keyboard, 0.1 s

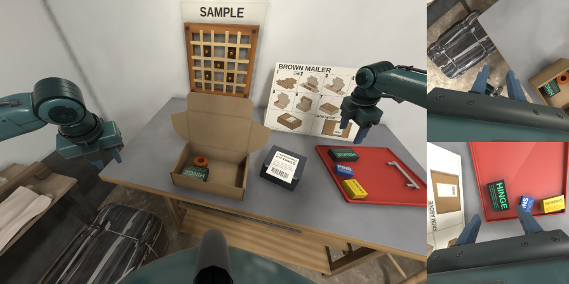R 484 369 457, 24 97 2, 2 1 -100, 71. L -281 338 298, -13 97 22, 89 1 46, 34. Base. Head 0 42. Camera 1350, 0 67 74, 100 0 0

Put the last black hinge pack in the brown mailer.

R> d4 f13
